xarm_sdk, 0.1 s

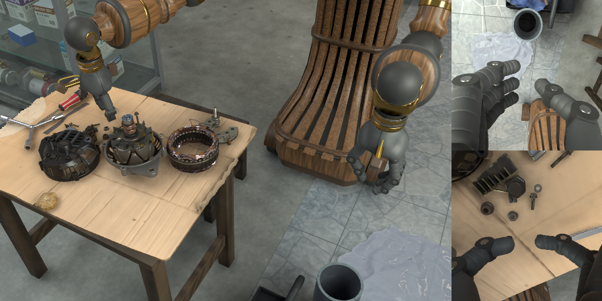R 627 -440 540, -6 -2 -100, -45 -89 5, 22, tips 0 -23 129, 23 100 132, 0 17 130, -23 103 129. L 579 237 577, 0 0 -100, 0 -100 0, 18, tips 0 19 145, 23 -17 146, 0 -17 146, -23 -17 146. Camera 1271 288 1242, -64 -37 -68, -48 88 -2
right.set_servo_cartesian([626.7, -440.0, 539.8, 177.3, 2.4, -27.2])
right.set_gripper_position(146)
right.move_thumb(0.0, -22.8, 128.7)
right.move_index(23.0, 100.0, 131.6)
right.move_middle(0.0, 16.6, 130.5)
right.move_ring(-23.0, 102.6, 129.0)
left.set_servo_cartesian([579.3, 236.8, 577.2, -180.0, 0.0, 0.0])
left.set_gripper_position(120)
left.move_thumb(0.0, 19.0, 145.4)
left.move_index(23.0, -16.5, 146.5)
left.move_middle(0.0, -16.5, 146.5)
left.move_ring(-23.0, -16.5, 146.5)

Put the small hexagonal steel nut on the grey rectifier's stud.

right.set_servo_cartesian([632.0, -437.1, 537.3, 177.8, 2.4, -21.6])
right.set_gripper_position(122)
right.move_thumb(0.0, -18.8, 128.7)
right.move_index(23.0, 102.9, 128.7)
right.move_middle(0.0, 17.0, 130.7)
right.move_ring(-23.0, 102.8, 128.7)
left.set_gripper_position(122)
left.move_thumb(0.0, 19.6, 145.4)
left.move_index(23.0, -16.8, 146.5)
left.move_middle(0.0, -16.8, 146.5)
left.move_ring(-23.0, -16.8, 146.5)
